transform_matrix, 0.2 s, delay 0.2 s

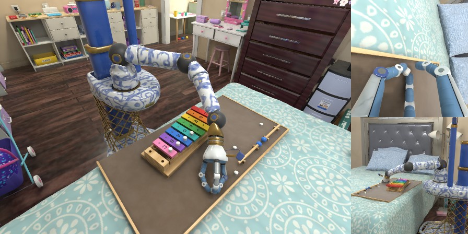R 753 -74 32, 55 -65 -53, -49 -76 42, 21, tips 0 -15 147, 20 12 146, -16 9 147. Base. Camera 872 -377 597, -56 53 -64, 68 73 1
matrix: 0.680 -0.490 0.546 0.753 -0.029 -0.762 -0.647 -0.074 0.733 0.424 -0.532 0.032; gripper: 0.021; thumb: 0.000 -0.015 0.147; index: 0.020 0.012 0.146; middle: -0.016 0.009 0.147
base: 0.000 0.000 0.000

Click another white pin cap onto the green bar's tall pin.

matrix: 0.680 -0.490 0.546 0.753 -0.029 -0.762 -0.647 -0.074 0.733 0.424 -0.532 0.031; gripper: 0.005; thumb: 0.000 -0.010 0.147; index: 0.019 0.012 0.146; middle: -0.008 0.003 0.146
